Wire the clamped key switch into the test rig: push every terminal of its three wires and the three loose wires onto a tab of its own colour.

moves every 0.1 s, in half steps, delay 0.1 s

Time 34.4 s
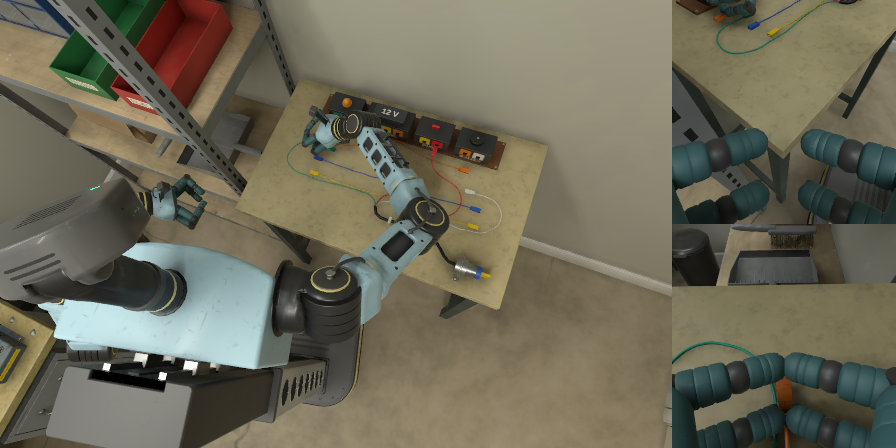C571 R454738393428562531540500592000t519494609i519507609m481509609r481493609e522689306 L389723340578557525531500405017t519517609i519483609m481483609r481517609e339709252

R624496442500508500500i500499499
R624498446500512500500
R611496454500522500500
R597494461500536500500
R577492472500552500500
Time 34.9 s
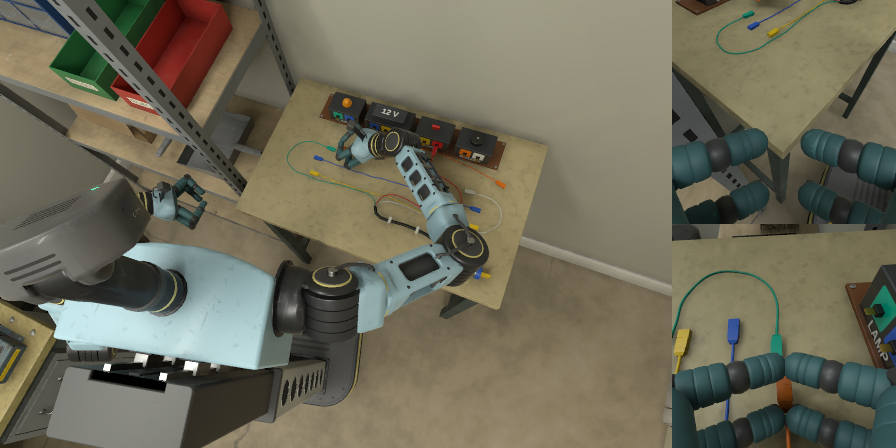C571 R478737381431562538547499588000t519494609i519507609m481509609r481493609e537684289 L390722340578557525531500405017t519517609i519483609m481483609r481517609e339709252

R562492478500564500500
R551490482500568500500
R543488484501568502500
R535486485501566502500
R530488488501566504500e501512458
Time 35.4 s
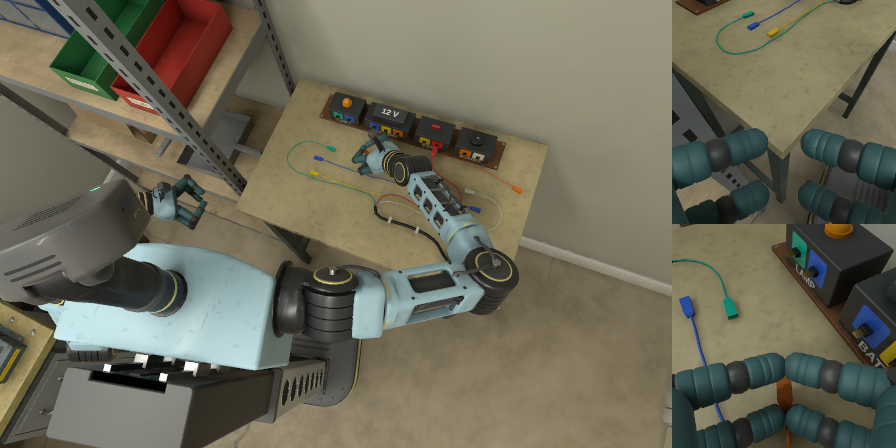C571 R493736377453563562579499561000t519494609i519507609m481509609r481493609e545674277 L390722340578557525531500405017t519517609i519483609m481483609r481517609e339709252

R529488493503570501500
R530490497503576501500
R531492499504580499500
R529492499504580499500
R530494501504578499500
